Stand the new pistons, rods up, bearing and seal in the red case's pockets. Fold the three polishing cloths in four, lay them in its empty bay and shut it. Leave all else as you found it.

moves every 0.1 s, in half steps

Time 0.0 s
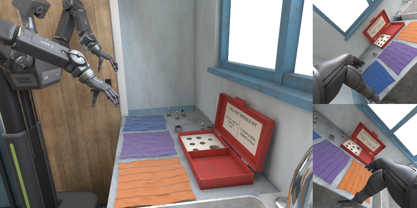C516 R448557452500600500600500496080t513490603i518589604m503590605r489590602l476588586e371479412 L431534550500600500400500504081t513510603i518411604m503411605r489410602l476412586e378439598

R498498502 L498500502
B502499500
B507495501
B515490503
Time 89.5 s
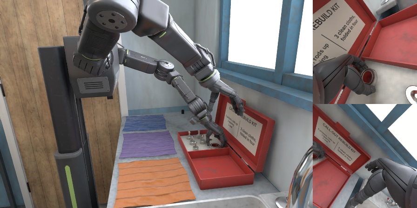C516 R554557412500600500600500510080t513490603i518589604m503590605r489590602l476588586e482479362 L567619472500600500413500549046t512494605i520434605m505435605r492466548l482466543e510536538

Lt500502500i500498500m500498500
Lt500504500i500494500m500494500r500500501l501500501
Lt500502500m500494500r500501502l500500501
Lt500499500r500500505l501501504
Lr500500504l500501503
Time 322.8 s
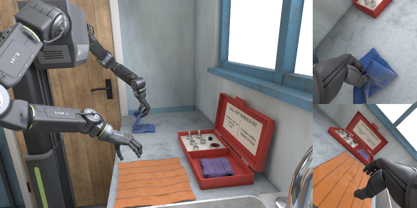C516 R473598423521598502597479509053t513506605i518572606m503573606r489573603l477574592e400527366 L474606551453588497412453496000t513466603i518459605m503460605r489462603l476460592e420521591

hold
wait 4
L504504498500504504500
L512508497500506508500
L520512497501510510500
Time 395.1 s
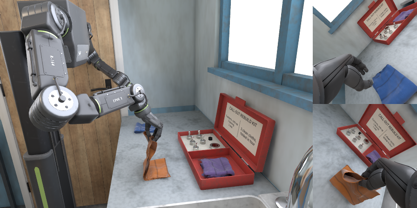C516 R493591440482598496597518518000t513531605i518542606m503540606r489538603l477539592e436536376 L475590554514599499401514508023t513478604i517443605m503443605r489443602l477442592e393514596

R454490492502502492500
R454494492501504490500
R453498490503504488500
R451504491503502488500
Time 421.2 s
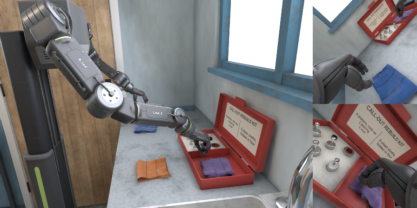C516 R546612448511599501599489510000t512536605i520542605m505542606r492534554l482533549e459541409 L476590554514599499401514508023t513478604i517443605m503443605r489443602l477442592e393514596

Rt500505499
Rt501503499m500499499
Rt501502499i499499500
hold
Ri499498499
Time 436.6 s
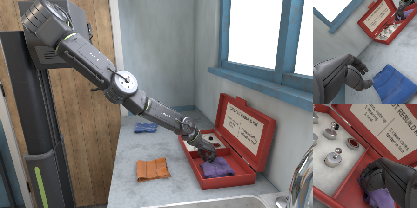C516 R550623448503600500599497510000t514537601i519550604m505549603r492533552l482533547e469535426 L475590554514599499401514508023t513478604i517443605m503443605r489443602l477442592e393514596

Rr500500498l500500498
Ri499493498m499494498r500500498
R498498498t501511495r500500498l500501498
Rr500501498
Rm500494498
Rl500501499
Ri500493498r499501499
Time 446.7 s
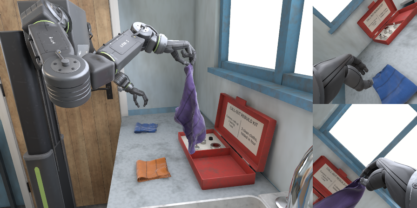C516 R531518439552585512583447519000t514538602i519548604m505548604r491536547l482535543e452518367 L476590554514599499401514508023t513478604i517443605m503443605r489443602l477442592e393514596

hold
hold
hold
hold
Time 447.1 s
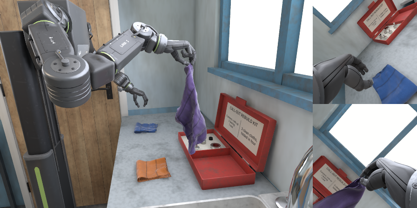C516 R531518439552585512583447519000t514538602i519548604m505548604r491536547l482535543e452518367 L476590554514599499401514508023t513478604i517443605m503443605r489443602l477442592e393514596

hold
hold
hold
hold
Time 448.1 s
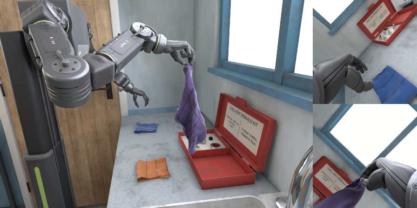C516 R530519440551585512583447520000t514538602i519548604m505548604r491536547l482535543e452518367 L476589553516599498402516510039t513486604i517435605m503434605r489434602l477433592e393514595

R477504517500500502500 L509488474499508490500t500513500i500487500m500487500r500488500l500489499e504508498
R477504517500500502500 L509486474497508490500t500508500r500491500e504510496
R477506519 L511486471497510490500l500497499
R477506519500500504500 L511486471497510490500l500497499
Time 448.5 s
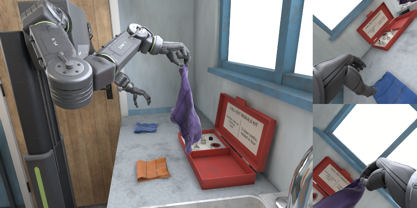C516 R526520443550586512583448520000t514538602i519548604m505548604r491536547l482535543e452519368 L478587548521598496403521515060t513497604i517425605m503424605r489424602l477425592e393516595

R477506521 L511488471499510490500
R479506523498498504500 L511488471499510490500
R481506523 L511488471499510490500
R483506523 L511488471497510490500
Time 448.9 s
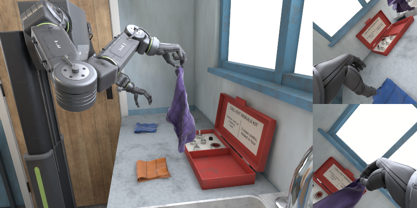C516 R523521447548587512584450521000t514538602i519548604m505548604r491536547l482535543e454521371 L481585543526596495406527520060t513497604i517425605m503424605r489424602l477423591e393518593

R485506525 L509490472497510490500
R485508525500500502500 L510490469497510490500
R487508527 L510492467497510490500
R487508525 L512492467497512490500
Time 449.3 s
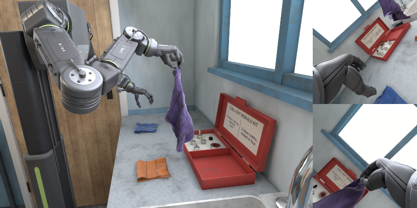C516 R521523452548587512585451521000t514538602i519548604m505548604r491536547l482535543e455524375 L483583538531595492409532525060t513497604i517425605m503424605r489424602l477423591e393521592

R487506527 L512492465495512490500
R487506527 L512494465495512490500
R487506527 L512494465495512490500
R487508525500500502500e513504519 L512494465495512490500
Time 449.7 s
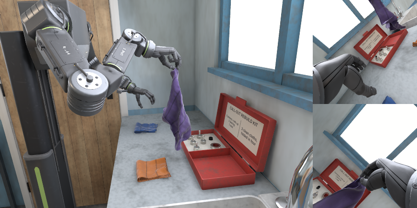C516 R519524457547587512585451521000t514538602i519548604m505548604r491536547l482535543e457527379 L485582532536592487413538531060t513497604i517425605m503424605r489424602l477423591e395524589

R488506531500498502500e527482511 L512496465498512492500
R484500547500494500500e570414490 L512496465498512492500
R486504535500498500500e597340469 L512496465498510492500
R487510525500500502500e605296476 L512496465496512492500
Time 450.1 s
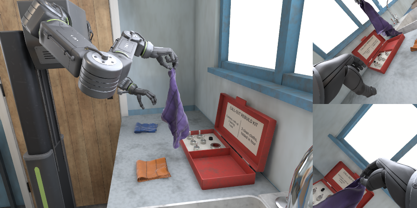C516 R517525464547587513584451523000t514538602i519549604m505548604r491536547l482535543e467516379 L488582527539591484416542536060t513497604i517425605m503424605r489424602l477423591e397527587

R490514509500504504500e590288497 L512496465496512492500
R490510509e574304528 L512494465495512490500
R490506509498504504500e557324549 L512494467495510490500e510512493
R493506510e541360558 L510494469498510492500e515514487
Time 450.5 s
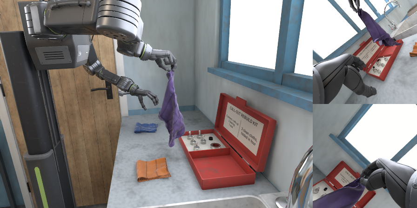C516 R516527467546588512585452521000t514538602i519549604m505548604r491536547l482535543e481483381 L490581520542588478422548540060t513497604i517425605m503424605r489424602l477423591e399530586

R495504510e529392557 L509496474498510492500e515510489
Re516434541 L505498482e510508493
R496500502 Le506504496
hold
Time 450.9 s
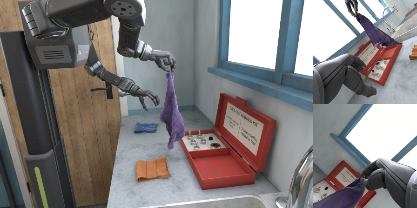C516 R515528468546588512586453521000t514538602i519549604m505548604r491536547l482535543e484469389 L492581517544587476425550543060t513497604i517425605m503424605r489424602l477423591e401532584

hold
hold
R498498500
hold
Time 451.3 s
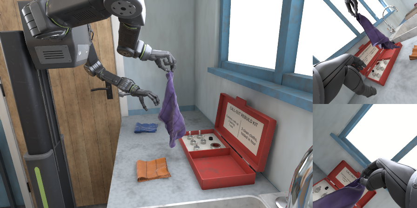C516 R515528468545588511586453521000t514538602i519549604m505548604r491536547l482535543e484469389 L492581517544587476425550543060t513497604i517425605m503424605r489424602l477423591e401532584

hold
hold
L498498498
hold
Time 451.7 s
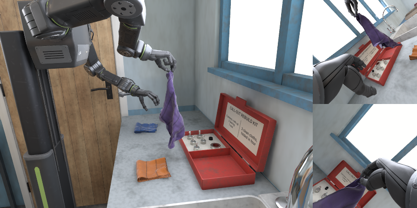C516 R515528468545588511586453521000t514538602i519549604m505548604r491536547l482535543e484469389 L492581517544587476425550543060t513497604i517425605m503424605r489424602l477423591e401532584

hold
hold
hold
hold
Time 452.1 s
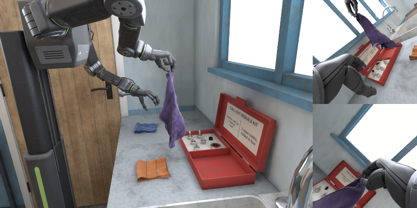C516 R515528468545588511586453521000t514538602i519549604m505548604r491536547l482535543e484469389 L492581517544587476425550543060t513497604i517425605m503424605r489424602l477423591e401532584

hold
hold
hold
hold
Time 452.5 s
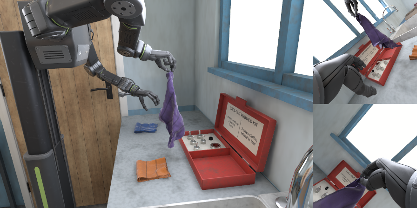C516 R515528468545588511586453521000t514538602i519549604m505548604r491536547l482535543e484469389 L492581517544587476425550543060t513497604i517425605m503424605r489424602l477423591e401532584

hold
hold
hold
hold
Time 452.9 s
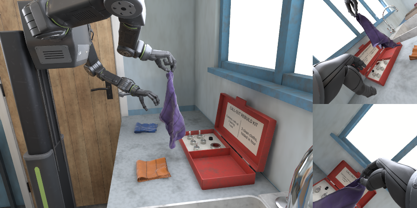C516 R515528468545588511586453521000t514538602i519549604m505548604r491536547l482535543e484469389 L492581517544587476425550543060t513497604i517425605m503424605r489424602l477423591e401532584

hold
hold
hold
hold
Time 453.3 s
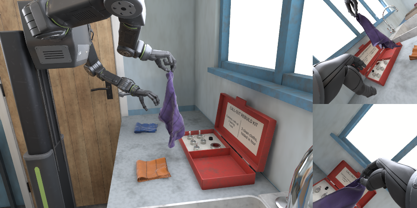C516 R515528468545588511586453521000t514538602i519549604m505548604r491536547l482535543e484469389 L492581517544587476425550543060t513497604i517425605m503424605r489424602l477423591e401532584

hold
hold
hold
hold
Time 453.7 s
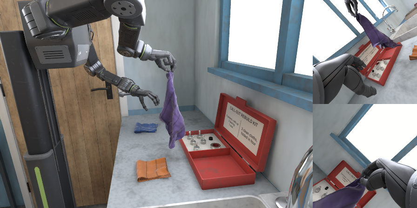C516 R515528468545588511586453521000t514538602i519549604m505548604r491536547l482535543e484469389 L492581517544587476425550543060t513497604i517425605m503424605r489424602l477423591e401532584

hold
hold
hold
hold
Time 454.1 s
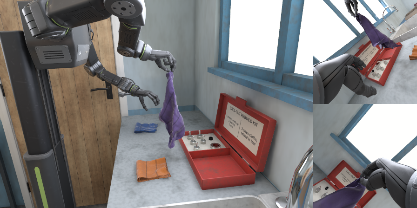C516 R515528468545588511586453521000t514538602i519549604m505548604r491536547l482535543e484469389 L492581517544587476425550543060t513497604i517425605m503424605r489424602l477423591e401532584

hold
hold
hold
hold
hold
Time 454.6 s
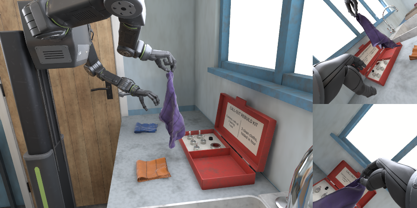C516 R515528468545588511586453521000t514538602i519549604m505548604r491536547l482535543e484469389 L492581517544587476425550543060t513497604i517425605m503424605r489424602l477423591e401532584

hold
hold
hold
hold
hold
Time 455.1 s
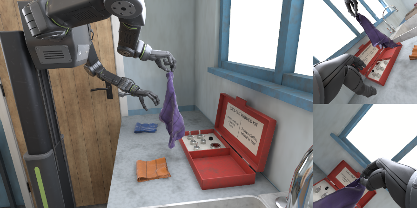C516 R515528468545588511586453521000t514538602i519549604m505548604r491536547l482535543e484469389 L492581517544587476425550543060t513497604i517425605m503424605r489424602l477423591e401532584

hold
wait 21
L506494498494500506500t500498500i500502500m500502500r500502500l500502501
L514488493487498513500t500494500i500503500m500501500
L522482491477498519500t500498500i500501500m500502500l500501500
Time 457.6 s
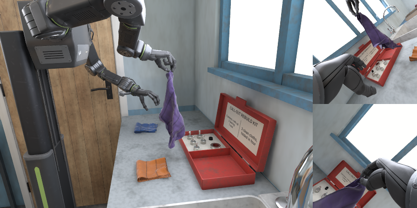C516 R515528468545588511586453521000t514538602i519549604m505548604r491536547l482535543e484469389 L492580517542587474424549542058t513496604i517426605m503425605r489425602l477424591e403531585

L525478489473498523500
L527476489469498528500
L529474488469500528500t500501500l500501500
L529474488469498528500
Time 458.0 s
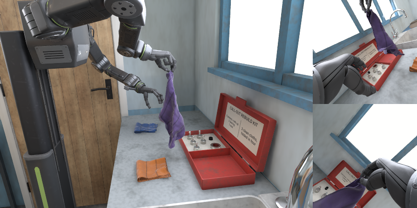C516 R515528468545588511586453521000t514538602i519549604m505548604r491536547l482535543e484469389 L497577514528587459416543532056t513494604i517426605m503426605r489426602l477425591e413526589

L529474488469498528500
L529476486469498528500
L529476486469498528500
L527478485469498528500
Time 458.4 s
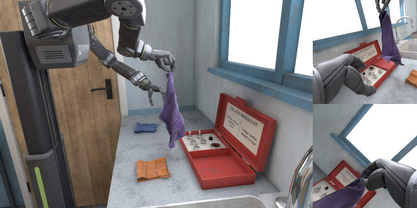C516 R515528468546588511586453521000t514538602i519549604m505548604r491536547l482535543e484469389 L502573511515581444409533524056t513495604i517426605m503426605r489426602l477426591e424520591

L527478485471498526500
L527478483473498523500
L525480481475498521500
L523480479477498521500
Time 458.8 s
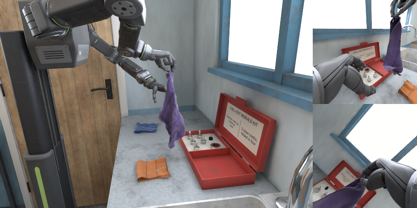C516 R515528468545588511586453521000t514538602i519549604m505548604r491536547l482535543e484469389 L507569508504572431404523518056t513495604i517426605m503426605r489426602l477426591e434514591

L523482477477500521500
L523482477477500521500
L523482477477498521500
L523482477477498521500
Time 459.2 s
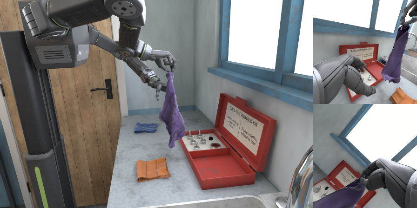C516 R515528468545588511586453521000t514538602i519549604m505548604r491536547l482535543e484469389 L510566504496562422402513516056t513495604i517426605m503426605r489426602l477426591e444507589

L521482477477498521500
L521482477477500521500
L521484477479498519500
L519486479481498517500
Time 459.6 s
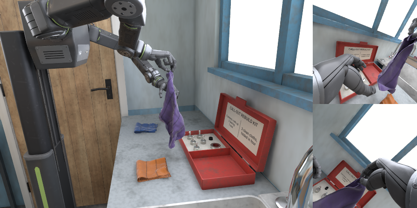C516 R515528468545588511586453521000t514538602i519549604m505548604r491536547l482535543e484469389 L514563500489550414401502514056t513495604i517426605m503426605r489426602l477426591e454501585

L515488481483498515500
L507490486489500511500
L504494494
hold
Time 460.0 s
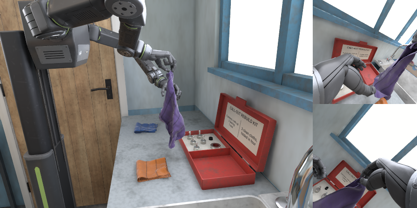C516 R515528468545588511586453521000t514538602i519549604m505548604r491536547l482535543e484469389 L517561497486542410401496513056t513495604i517426605m503426605r489426602l477426591e458499582

hold
hold
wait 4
L494504498499496512500t500494500i500506500m500506500r500505500l500507500
L490510497497494524500t500489500i500511500m500511500r500511500l500511500
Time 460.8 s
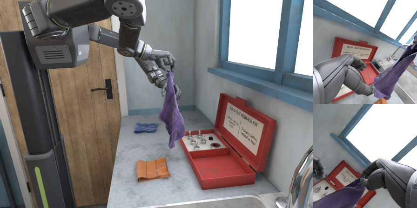C516 R515528468545588511586453521000t514538602i519549604m505548604r491536547l482535543e484469389 L516561497486541410401492512049t513492604i517430605m503430605r489429602l477431592e458499582

L488514497496492532500t500489500i500512500m500512500r500512500l500505500
L488516497494492536500t500491500i500504500m500502500r500506500l500502500
L488516497494490538500t500501500i500501500m500501500l500503500
L486518495494490540500t500501500i500501500m500501500r500502500l500503500
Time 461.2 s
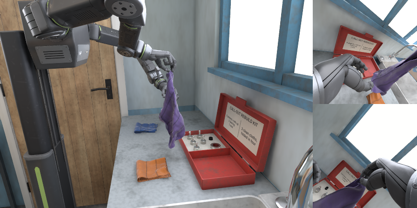C516 R515528468545588511586453521000t514538602i519549604m505548604r491536547l482535543e484469389 L515564497482534408404472508035t513484605i517437605m503436605r489437603l477436592e461496580

L486516497496490540500t501488498i500508499m500506499
L486516495496492538500t500498500i500502500m500502500
L486516497494492538500t500492498i500504499m500503499
L484518495494492538500t499504500i500498500m500499500e525482475
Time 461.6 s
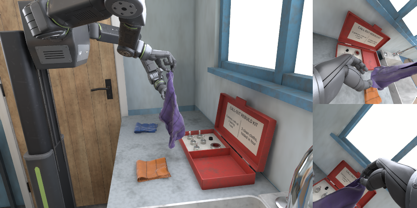C516 R515528468545588511586453521000t514538602i519549604m505548604r491536547l482535543e484469389 L512567496480527406413450504023t513477603i517442605m503440605r489439602l477437592e465491577

L486518497494490540500e521488477
L486518497496490540500t500505501e521488477
L486516497496490538500
L484516497496490538500
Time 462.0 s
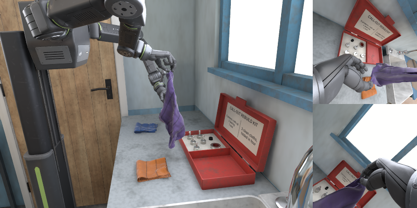C516 R515528468545588511586453521000t514538602i519549604m505548604r491536547l482535543e484469389 L510570496480519404427431501030t513482604i517440605m503439605r489439602l477437592e468489573

L486516497494492536500
L486516497496492534500
L492510496497494524500
L494504498
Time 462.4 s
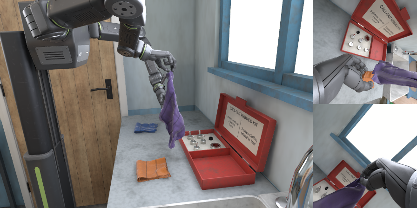C516 R515528468545588511586453521000t514538602i519549604m505548604r491536547l482535543e484469389 L509572495481513403441419500030t513482604i517440605m503439605r489439602l477437592e472487568

hold
hold
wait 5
L498500494
L495500488
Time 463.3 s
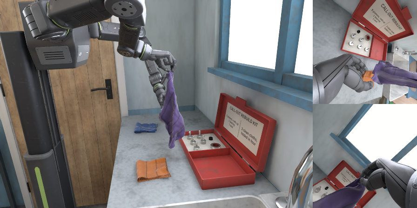C516 R515528468545588511586453521000t514538602i519549604m505548604r491536547l482535543e484469389 L508572495481513403442419500030t513482604i517440605m503439605r489439602l477437592e473486567

L495500484
L495500482
L495502480
L495502480
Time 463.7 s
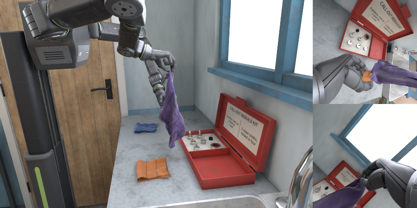C516 R515528468545588511586453521000t514538602i519549604m505548604r491536547l482535543e484469389 L508573492481513403442419500030t513482604i517440605m503439605r489439602l477437592e473488567

L495502482
L497500482
L497500482
L497502482
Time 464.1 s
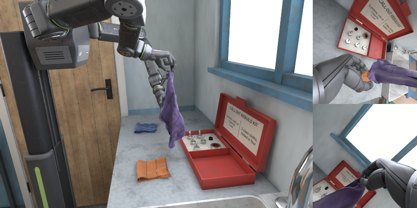C516 R515528468545588511586453521000t514538602i519549604m505548604r491536547l482535543e484469389 L508573489481513403442419500030t513482604i517440605m503439605r489439602l477437592e473489566

L495502482500500498500
L495502482
L495500482
L495502482
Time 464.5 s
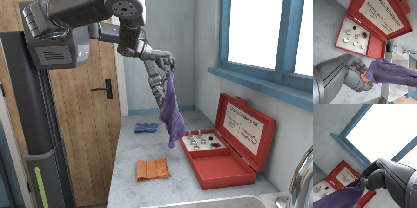C516 R515528468545588511586453521000t514538602i519549604m505548604r491536547l482535543e484469389 L508574486482513403441419500030t513482604i517440605m503439605r489439602l477437592e473491565

L495502482
L495502484
L497500488
hold
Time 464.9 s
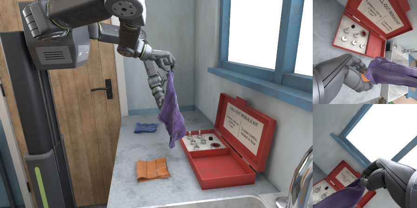C516 R515528468545588511586453521000t514538602i519549604m505548604r491536547l482535543e484469389 L507574484481513403441419500030t513482604i517440605m503439605r489439602l477437592e474492564

L498498498
hold
hold
hold
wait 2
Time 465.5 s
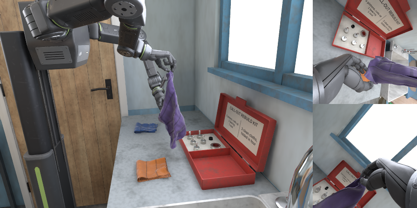C516 R515528468545588511586453521000t514538602i519549604m505548604r491536547l482535543e484469389 L507574483482513403441419500030t513482604i517440605m503439605r489439602l477437592e474492564

hold
hold
L496498502
hold
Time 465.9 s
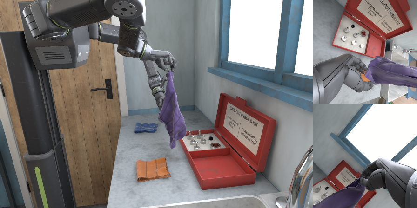C516 R515528468545588511586453521000t514538602i519549604m505548604r491536547l482535543e484469389 L507574483482513403441419500030t513482604i517440605m503439605r489439602l477437592e474492564

hold
hold
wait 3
L500500498t500499500i500499500r500503500l500504500
Lt500494499i500502500m500501500r500505500l500505500
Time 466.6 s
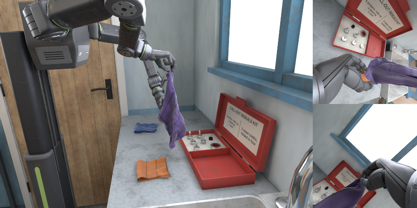C516 R515528468545588511586453521000t514538602i519549604m505548604r491536547l482535543e484469389 L507574483482513403441419500029t513481604i517440605m503439605r489441602l477439592e474492564

L502498496t500498500i500501500m500502500r500503500l500502500
Lt500496500i500503500m500504500r500504500l500504500
L502496496i500503500m500504500
L502498498t500497500i500503500m500504500r500504500l500504500
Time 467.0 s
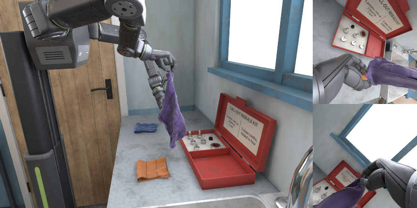C516 R515528468545588511586453521000t514538602i519549604m505548604r491536547l482535543e484469389 L508574483482513403441419500021t513477604i517443605m503443605r490445603l477444592e474492564

L502498498t500497500i500503500m500504500l500503500
L502498498t500497500i500503500m500504500r500504500l500505500
L502498498t500497500i500503500m500504500r500506500l500505500
Lt500497500i500504500m500504500r500506500l500505500
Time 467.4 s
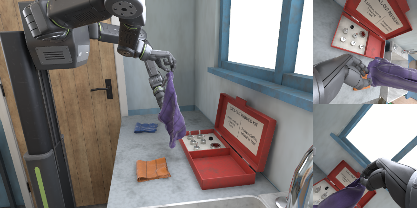C516 R515528468545588511586453521000t514538602i519549604m505548604r491536547l482535543e484469389 L509574482482513403441419500014t513474604i517446605m503448605r489450603l476449592e474491563

Lt500497500m500504500r500506499l500505500
L500500500t500497500i500504500m500505500r500506499l500505500
Lt500496500i500504500m500505500r500506500l501505500
Li500504500m500505500r500505500l501506500
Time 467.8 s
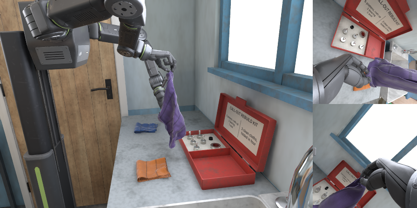C516 R515528468545588511586453521000t514538602i519549604m505548604r491536547l482535543e484469389 L509574482482513403441419500004t513470604i517452605m503454605r489458602l477456592e475491562

Lt499496500i500504500m500505500r500504500l500505500
Lt499496500i500504500m500505500
Lt500496500i500504500m500505500
Lt500495500i500505500m500505500
